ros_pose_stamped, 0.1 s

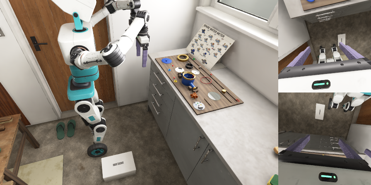R 418 -250 1183, 0 0 -100, 0 100 0, 128. L 449 29 1182, 0 0 -100, 0 -100 0, 128. Base. Camera 162 -1122 1719, 20 71 -67, 97 -26 2
right_pose: {position: {x: 0.4184, y: -0.2497, z: 1.1826}, orientation: {x: 0.000, y: 1.000, z: 0.000, w: 0.001}}
right_gripper: {position: 0.1280}
left_pose: {position: {x: 0.4486, y: 0.0294, z: 1.1824}, orientation: {x: 1.000, y: 0.001, z: 0.001, w: 0.001}}
left_gripper: {position: 0.1280}
base: {forward: 0.0000, left: 0.0000, turn_left: 0.000}

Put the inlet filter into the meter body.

right_pose: {position: {x: 0.4200, y: -0.2497, z: 1.1819}, orientation: {x: 0.000, y: 1.000, z: 0.000, w: 0.000}}
left_pose: {position: {x: 0.4502, y: 0.0294, z: 1.1816}, orientation: {x: 1.000, y: 0.001, z: 0.000, w: 0.001}}
base: {forward: 0.0208, left: 0.0000, turn_left: -0.002}
